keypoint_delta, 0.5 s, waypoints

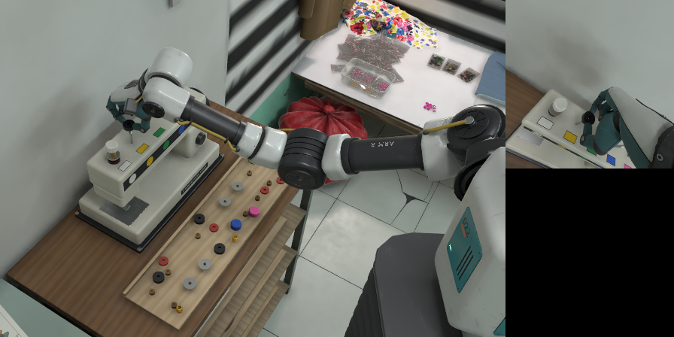R -201 944 941, 0 100 0, -86 0 51, 11, tips 17 29 107, 18 64 108, 6 45 62, -10 43 56, -22 42 51. Base. Camera 1207, 5 75 66, 100 -7 0

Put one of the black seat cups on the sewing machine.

R501506499492500505510499494t500503498i501494498m500500500r500500500l501500500 B500500500
